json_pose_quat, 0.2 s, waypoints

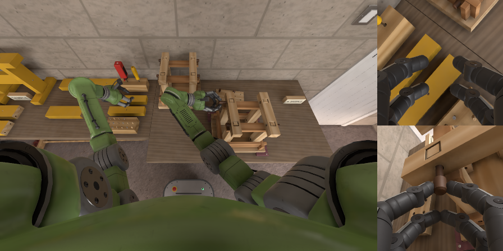R 525 -145 230, 22 -88 -43, -87 3 -50, 10, tips 18 -13 147, 18 14 147, -18 6 143, -18 -7 143. L 582 341 200, 50 -25 -83, -73 -63 -25, 27, tips 19 21 147, 18 -21 147, -18 -21 147, -18 21 147. Base. Head 0 63. Camera 97 2 812, 45 0 -89, 0 -100 0
{"right": {"position": [0.525, -0.145, 0.230], "rotation": [0.194, 0.488, -0.690, 0.498], "gripper": 0.010, "thumb": [0.018, -0.013, 0.147], "index": [0.018, 0.014, 0.147], "middle": [-0.018, 0.006, 0.143], "ring": [-0.018, -0.007, 0.143]}, "left": {"position": [0.582, 0.341, 0.200], "rotation": [0.002, 0.855, -0.428, 0.292], "gripper": 0.027, "thumb": [0.019, 0.021, 0.147], "index": [0.018, -0.021, 0.147], "middle": [-0.018, -0.021, 0.147], "ring": [-0.018, 0.021, 0.147]}, "base": [0.000, 0.000, 0.000], "head": [0.000, 1.100]}

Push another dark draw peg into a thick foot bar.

{"right": {"position": [0.526, -0.151, 0.230], "rotation": [0.194, 0.487, -0.690, 0.498], "gripper": 0.000, "thumb": [0.018, -0.003, 0.143], "index": [0.018, -0.001, 0.141], "middle": [-0.018, 0.001, 0.141], "ring": [-0.018, -0.002, 0.141]}, "left": {"thumb": [0.019, 0.022, 0.147], "index": [0.018, -0.020, 0.147], "ring": [-0.018, 0.020, 0.146]}}
